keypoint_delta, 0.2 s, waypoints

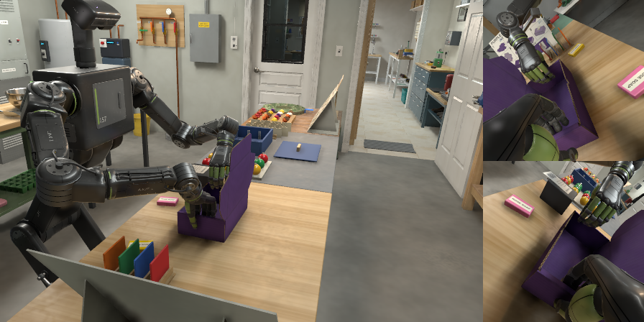R -122 568 989, 0 100 0, 31 0 95, 4, tips 15 38 123, 20 57 124, 4 58 124, -13 58 122, -27 58 109. L -77 537 1230, -1 100 -5, 19 5 98, 33, tips 15 -22 125, 21 -72 125, 4 -68 124, -12 -68 120, -27 -74 109. Base. Camera 617, 1 34 94, 100 -3 0

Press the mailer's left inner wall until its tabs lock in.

R500500500501500504499500495t502522491i500485494m501494497r501498499l501498499 L508484499501500503499499494t500500500i500500500m500498501r500500499l500500500 B500500500
